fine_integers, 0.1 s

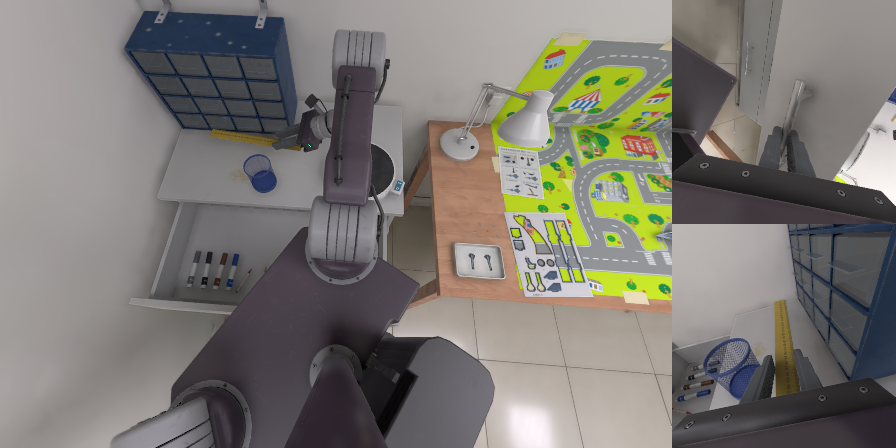R 447 -403 251, 77 42 -48, 48 -88 -1, 31. L 158 59 47, 17 -82 -55, 30 -49 82, 12. Camera -25 -49 937, 22 -31 -92, -81 -58 0
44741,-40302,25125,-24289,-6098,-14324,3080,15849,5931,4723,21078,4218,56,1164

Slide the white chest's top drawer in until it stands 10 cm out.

45308,-40744,22566,-24571,-5979,-14239,31,15823,5958,4685,21098,4214,9,31
